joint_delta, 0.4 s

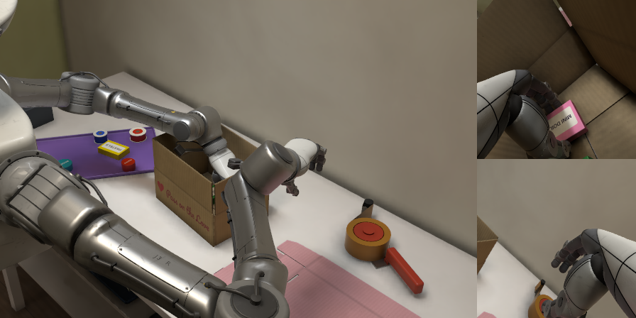R joints 28 81 -32 134 33 -45 57, 608 -294 272, 40 14 -91, 85 31 42, 54, tips 13 16 134, 25 85 135, 6 86 135, -12 87 131. L joints 59 32 -67 93 80 -50 -29, 628 -35 30, 9 -6 -99, 2 100 -5, 49, tips 13 -16 134, 25 -82 135, 6 -82 135, -11 -83 131. Torso joints 725. Base. Camera -207 -1058 1046, 54 64 -55, 77 -64 1

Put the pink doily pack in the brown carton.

R500500500500500500500501t500500500i500499500m500501501 L499501500500500501499485t499488499i499506499m500503499r500501500 B500500500
